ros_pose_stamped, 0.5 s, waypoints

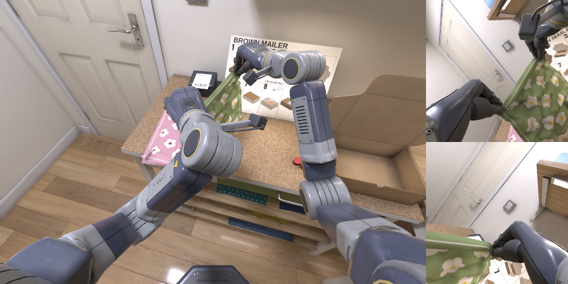R 667 -79 1072, 47 25 -85, 74 41 53, 0, tips 12 43 125, 21 49 125, 4 52 128, -12 46 121, -28 49 109. L 474 57 1072, 50 18 -85, -79 -29 -53, 0, tips 14 -43 126, 21 -52 126, 4 -51 127, -13 -47 122, -28 -49 109. Base. Head 0 51. Camera 110 -1 1414, 63 0 -78, 0 -100 0
right_pose: {position: {x: 0.6670, y: -0.0790, z: 1.0721}, orientation: {x: 0.489, y: 0.827, z: 0.236, w: 0.142}}
right_gripper: {position: 0.0000}
right_thumb: {thumb_x: 0.0116, thumb_y: 0.0426, thumb_z: 0.1254}
right_index: {index_x: 0.0207, index_y: 0.0495, index_z: 0.1254}
right_middle: {middle_x: 0.0038, middle_y: 0.0520, middle_z: 0.1278}
right_ring: {ring_x: -0.0119, ring_y: 0.0461, ring_z: 0.1207}
right_little: {little_x: -0.0278, little_y: 0.0487, little_z: 0.1093}
left_pose: {position: {x: 0.4745, y: 0.0571, z: 1.0724}, orientation: {x: -0.787, y: 0.551, z: -0.160, w: 0.227}}
left_gripper: {position: 0.0000}
left_thumb: {thumb_x: 0.0142, thumb_y: -0.0428, thumb_z: 0.1256}
left_index: {index_x: 0.0210, index_y: -0.0516, index_z: 0.1260}
left_middle: {middle_x: 0.0037, middle_y: -0.0510, middle_z: 0.1274}
left_ring: {ring_x: -0.0127, ring_y: -0.0472, ring_z: 0.1219}
left_little: {little_x: -0.0278, little_y: -0.0490, little_z: 0.1094}
base: {forward: 0.0000, left: 0.0000, turn_left: 0.000}
head: {pan: -0.001, tilt: 0.891}

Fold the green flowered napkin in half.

right_pose: {position: {x: 0.7029, y: -0.0207, z: 1.0748}, orientation: {x: 0.431, y: 0.860, z: 0.246, w: 0.122}}
right_thumb: {thumb_x: 0.0168, thumb_y: 0.0650, thumb_z: 0.1174}
right_index: {index_x: 0.0193, index_y: 0.0379, index_z: 0.1206}
right_middle: {middle_x: 0.0043, middle_y: 0.0420, middle_z: 0.1225}
right_ring: {ring_x: -0.0119, ring_y: 0.0462, ring_z: 0.1207}
right_little: {little_x: -0.0277, little_y: 0.0487, little_z: 0.1093}
left_pose: {position: {x: 0.4744, y: 0.0412, z: 1.0748}, orientation: {x: -0.832, y: 0.482, z: -0.137, w: 0.237}}
left_thumb: {thumb_x: 0.0167, thumb_y: -0.0647, thumb_z: 0.1177}
left_index: {index_x: 0.0196, index_y: -0.0377, index_z: 0.1208}
left_middle: {middle_x: 0.0049, middle_y: -0.0423, middle_z: 0.1232}
left_little: {little_x: -0.0275, little_y: -0.0494, little_z: 0.1093}
base: {forward: 0.0000, left: 0.0001, turn_left: 0.000}
head: {pan: -0.001, tilt: 0.888}
